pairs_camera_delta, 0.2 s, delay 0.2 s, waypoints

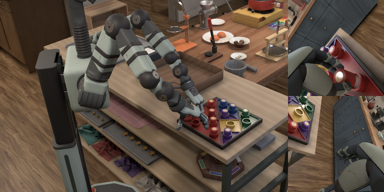R 180 113 1367, 8 84 53, 99 -13 5, 81, tips 13 -10 103, 18 89 104, 3 90 105, -11 90 102. L 228 77 1641, 8 85 53, -64 -36 68, 23, tips 13 -19 104, 20 -54 105, 5 -55 105, -8 -36 46. Base. Camera 1039, -9 -84 -53

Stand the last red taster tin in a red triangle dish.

R: position x=+0 y=+0 z=+0 rotation rx=-0.2 ry=+0.1 rz=-0.2 thumb thumb_x=+0 thumb_y=+0 thumb_z=+0 ring ring_x=+0 ring_y=+0 ring_z=+0 | L: position x=+3 y=+8 z=+6 rotation rx=-0.3 ry=+0.1 rz=-0.1 grip=-14 thumb thumb_x=+0 thumb_y=-10 thumb_z=-2 index index_x=-1 index_y=+6 index_z=-1 middle middle_x=+0 middle_y=+4 middle_z=-1 ring ring_x=+0 ring_y=+0 ring_z=+0 | base forward=+0 left=+0 turn_left=+0.0
